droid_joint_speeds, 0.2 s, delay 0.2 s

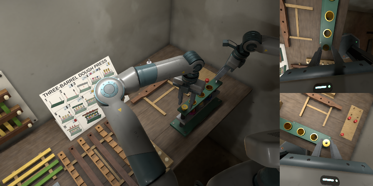R joints 113 51 -96 107 -79 77 16, 626 -235 210, 26 23 -94, 65 -76 0, 31. L joints 114 18 -93 106 -67 89 37, 507 8 210, 0 0 -100, -76 -65 0, 42. Torso joints 581. Base. Camera -39 345 997, 65 -14 -75, -28 -96 -6

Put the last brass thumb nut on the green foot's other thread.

[-0.02, 0.00, -0.01, 0.02, -0.03, -0.02, 0.01, 0.84, 0.00, 0.00, 0.00, 0.00, 0.00, 0.00, 0.00, 0.67, 0.000, 0.000, 0.000, 0.00]
